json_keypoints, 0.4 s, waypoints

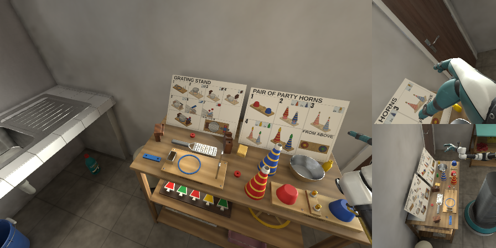R 555 -519 288, 97 0 -25, -1 -100 -3, 96, tips 15 -12 123, 23 106 124, 6 106 125, -10 40 66, -21 39 60. Base. Head 10 39. Camera 92 12 663, 75 13 -65, 17 -99 -1
{"arm": {"points": [439.3, -518.8, 317.7, 556.0, -461.0, 289.7, 555.0, -576.9, 286.1], "thumb": [15.1, -12.3, 123.0], "index": [23.2, 105.5, 124.3], "middle": [6.1, 106.3, 125.3], "ring": [-9.7, 39.9, 66.3], "little": [-21.5, 39.0, 59.9]}, "base": [0.0, 0.0, 0.000], "head": [0.168, 0.678]}

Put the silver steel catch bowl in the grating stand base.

{"arm": {"points": [437.8, -518.9, 318.5, 554.6, -460.9, 290.4, 553.6, -576.9, 286.9], "thumb": [14.9, -12.0, 123.1], "index": [22.6, 105.6, 124.3], "middle": [5.4, 106.3, 125.3], "ring": [-9.8, 39.9, 66.1], "little": [-21.3, 39.1, 59.9]}, "base": [-24.8, 43.7, 0.094]}
